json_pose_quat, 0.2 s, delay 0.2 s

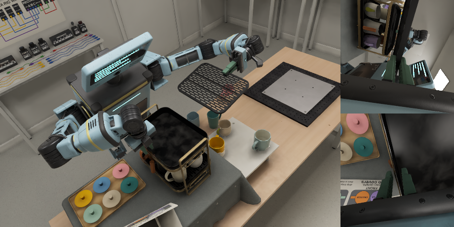R 473 -109 449, -7 11 -99, -1 99 11, 20. L 473 366 536, 0 -98 -18, 0 -18 98, 9. Base. Camera 1087 -352 1237, -61 38 -69, 65 74 -16
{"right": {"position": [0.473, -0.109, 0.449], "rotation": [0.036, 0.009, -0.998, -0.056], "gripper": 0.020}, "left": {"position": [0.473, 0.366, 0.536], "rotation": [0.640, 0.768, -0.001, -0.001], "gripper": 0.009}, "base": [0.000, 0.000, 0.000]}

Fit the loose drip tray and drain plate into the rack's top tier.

{"right": {"position": [0.475, -0.130, 0.481], "rotation": [0.050, -0.046, -0.996, -0.058]}, "left": {"position": [0.473, 0.265, 0.536], "rotation": [0.642, 0.767, -0.001, -0.001], "gripper": 0.000}}
